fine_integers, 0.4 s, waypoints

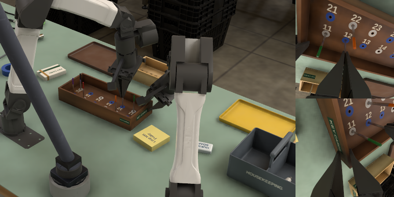R 375 56 38, 11 56 -82, -10 83 55, 18. L 345 133 64, 21 7 -97, -27 96 1, 3. Camera -612 -701 875, 66 51 -54, 63 -77 5
37509,5552,3795,-904,28750,8742,1775,34547,13318,6448,-4002,28906,601,288

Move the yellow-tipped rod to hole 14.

37508,5562,3796,-903,28749,8754,1651,34555,14536,9227,-4013,28914,660,0
